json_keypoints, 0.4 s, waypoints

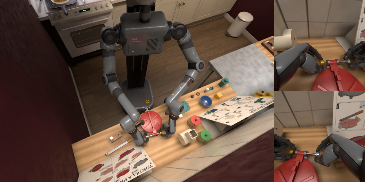R 661 -50 39, -17 58 -80, 97 -3 -23, 6, tips 17 30 123, 25 60 125, 6 45 63, -14 43 56. L 643 68 32, 10 -63 -77, -93 -33 15, 5, tips 16 -31 123, 25 -62 126, 6 -44 67, -13 -42 60. Base. Camera 809 -174 1070, -44 10 -89, 14 99 4
{"right": {"points": [681.9, -119.1, 134.2, 648.8, -49.2, 41.6, 673.6, -50.0, 35.6], "thumb": [17.4, 30.4, 123.4], "index": [24.7, 60.1, 125.0], "middle": [5.6, 44.9, 63.4], "ring": [-13.6, 42.9, 56.3]}, "left": {"points": [630.6, 144.2, 124.5, 631.0, 64.0, 34.4, 654.6, 72.4, 30.6], "thumb": [16.3, -31.5, 123.5], "index": [24.9, -62.3, 125.6], "middle": [5.6, -44.4, 67.1], "ring": [-13.4, -41.9, 59.7]}, "base": [0.0, 0.0, 0.000]}

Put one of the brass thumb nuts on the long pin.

{"right": {"points": [673.5, -120.8, 134.8, 647.7, -49.1, 41.5, 667.1, -51.0, 36.8], "thumb": [20.5, 41.4, 120.4], "index": [23.7, 49.9, 121.7], "middle": [5.6, 44.9, 64.2], "ring": [-13.3, 42.0, 56.3]}, "left": {"points": [631.3, 144.4, 124.7, 633.4, 65.0, 34.2, 652.1, 71.5, 31.1], "thumb": [17.9, -36.5, 122.2], "index": [23.8, -57.0, 124.2], "middle": [5.6, -44.5, 66.7]}}
